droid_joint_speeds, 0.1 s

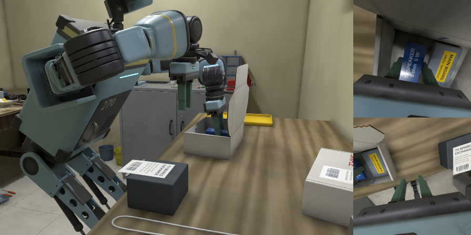R joints 138 48 -83 117 -73 102 -100, 438 -206 191, 0 -2 -100, -14 -99 2, 32. L joints 128 22 -99 103 84 -79 73, 517 51 45, 16 -3 -99, -14 -99 1, 48. Torso joints 313. Base. Camera 617 -1002 353, -24 94 -24, 97 25 0

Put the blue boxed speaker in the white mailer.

[-0.04, 0.00, -0.02, 0.01, -0.03, -0.03, 0.00, 0.71, -0.11, -0.02, -0.13, -0.01, -0.16, 0.13, 0.05, 0.65, 0.017, 0.000, 0.000, 0.00]
